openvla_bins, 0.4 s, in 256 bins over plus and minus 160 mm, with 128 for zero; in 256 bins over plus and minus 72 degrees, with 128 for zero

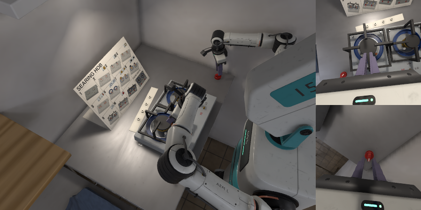R 370 -204 1338, 25 53 81, -13 -81 57, 28. L 58 66 1018, -30 42 86, 47 -72 51, 10. Base. Camera 1032, -1 -58 -81

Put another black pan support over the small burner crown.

129 132 137 128 126 125 55 129 133 135 133 121 134 1 128 128 128
